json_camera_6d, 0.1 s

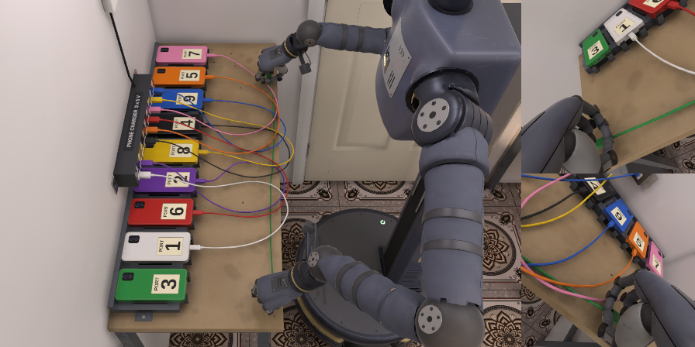R 30 -287 1576, -1 43 90, -100 4 -4, 0, tips 19 41 107, 21 54 108, 7 45 62, -11 43 55, -22 42 50. L 26 290 1172, 1 58 81, 100 -8 5, 0, tips 18 -41 107, 20 -53 108, 7 -45 62, -10 -43 56, -22 -42 51. Base. Camera 1144, 0 -58 -82
{"right": {"position": [0.030, -0.287, 1.576], "rotation": [0.055, 0.901, -0.429, -0.998, 0.044, -0.036], "gripper": 0.000, "thumb": [0.019, 0.041, 0.107], "index": [0.021, 0.054, 0.108], "middle": [0.007, 0.045, 0.062], "ring": [-0.011, 0.043, 0.055], "little": [-0.022, 0.042, 0.050]}, "left": {"position": [0.026, 0.290, 1.172], "rotation": [-0.094, -0.808, 0.582, 0.996, -0.080, 0.050], "gripper": 0.000, "thumb": [0.018, -0.041, 0.107], "index": [0.020, -0.053, 0.108], "middle": [0.007, -0.045, 0.062], "ring": [-0.010, -0.043, 0.056], "little": [-0.022, -0.042, 0.051]}, "base": [0.000, 0.000, 0.000]}

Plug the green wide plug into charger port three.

{"right": {"position": [0.044, -0.296, 1.569], "rotation": [0.013, 0.920, -0.391, -1.000, 0.010, -0.009], "gripper": 0.000, "thumb": [0.019, 0.051, 0.100], "index": [0.021, 0.045, 0.103], "middle": [0.007, 0.045, 0.063], "ring": [-0.011, 0.043, 0.055], "little": [-0.021, 0.041, 0.050]}, "left": {"position": [0.039, 0.283, 1.162], "rotation": [-0.120, -0.775, 0.621, 0.993, -0.093, 0.077], "gripper": 0.000, "thumb": [0.019, -0.051, 0.100], "index": [0.021, -0.043, 0.103], "middle": [0.007, -0.045, 0.062], "ring": [-0.011, -0.043, 0.056], "little": [-0.022, -0.042, 0.051]}, "base": [0.000, 0.000, 0.000]}
